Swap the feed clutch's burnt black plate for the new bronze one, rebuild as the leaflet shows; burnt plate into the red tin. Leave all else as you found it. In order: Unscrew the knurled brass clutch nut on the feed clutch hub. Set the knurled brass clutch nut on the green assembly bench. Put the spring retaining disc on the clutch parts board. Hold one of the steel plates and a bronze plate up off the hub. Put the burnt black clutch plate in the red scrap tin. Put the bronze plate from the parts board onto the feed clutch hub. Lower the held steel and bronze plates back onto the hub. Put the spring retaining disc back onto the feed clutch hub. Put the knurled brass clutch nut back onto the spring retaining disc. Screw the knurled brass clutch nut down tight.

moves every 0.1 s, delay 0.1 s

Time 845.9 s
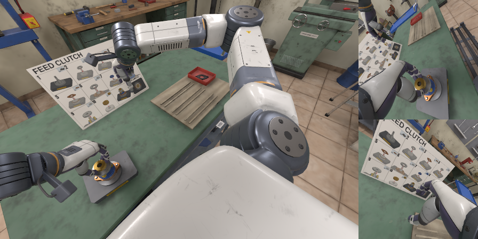C552 R445588370500600500439500579069t515505624i524589626m506589625r490540566l478539560e544536361 L436608291499600500464500407028t514476624i524433626m506432625r490458556l478458551e389508217

L500501500500508499500
L500500500500507500500
L499499502501507500500
L500500502500507500500e517488512
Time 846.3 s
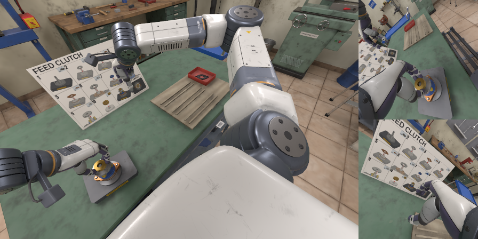C552 R445588370500600500439500579069t515505624i524589626m506589625r490540566l478539560e544536361 L436608291500600500453500412028t513476624i524433626m506432625r490458556l478458550e397499222

L500500501499507500500
L500500500499508500500e501500503
L500500500499508500500t502481496r500499500e496504500
L499500500500508500500
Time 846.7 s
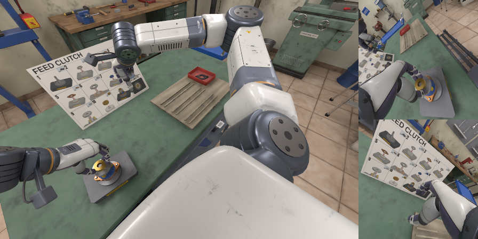C552 R445588370500600500439500579069t515505624i524589626m506589625r490540566l478539560e543536361 L435608291500600500444500417028t514477624i524434626m506433625r490458556l478458550e402495226

L499500500500508500500
L500501500500508500500
L500501500500508500500
L500500500500511500500e497504502
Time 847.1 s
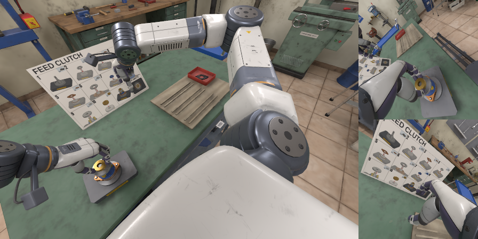C552 R445588370500600500439500579069t515505624i524589626m506589625r490540566l478539560e543536361 L435608291500600500435500424028t515476625i524434626m506433625r490457556l478458550e401496226

L501500501500527500500e490514504
L501500501500546500500e481528507
L501501500500556500500e475541510
L500501500500556500500e476548514
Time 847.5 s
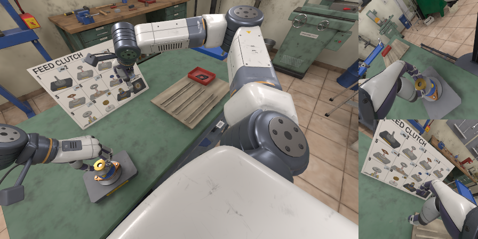C552 R445588370500600500439500579069t515505624i524589626m506589625r490540566l478539560e544536362 L436608292500600500408500461028t514477625i524434626m506433625r490457556l478458550e398502228

L499501500500547500500e483544516
L499501501500534500500t501486497i499507498m500504499e491533514
L500501501500509500500t500495499i500503499m500502499
L500501501500483500500t500502500i500499500m500499500
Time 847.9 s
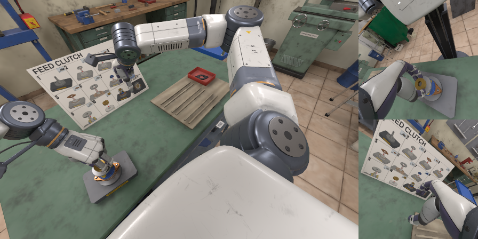C552 R445588370500600500439500579069t515505624i524589626m506589625r490540566l478539560e543536361 L435608291499600500402499517029t515477625i524433626m507433625r490457556l478458550e390518233

L500501500500461500500t499504500i499497500m500497500
L500500500500448499500t500505500i499496500m500495500
L500499500501442499500t500506500i499491500m500493500r500502503l500502504
L501499501501442500500t500502500i500493499m500495500r500503504l500501503
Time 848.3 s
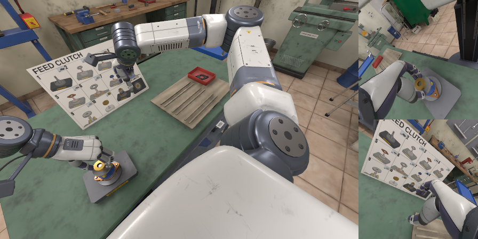C552 R445588370500600500439500579069t515505624i524589626m506589625r490540566l478539560e544536361 L435608291500600499407499462037t514481625i524429626m507428625r490457556l478458551e389513226

L501499501501442500500i500497499m500498500r500501505l501502505
L501499501501442500500t501498500r500501503
L500499501501445500500i500501500l500500502e546463520
L499500500500449501500r500500502l500500502
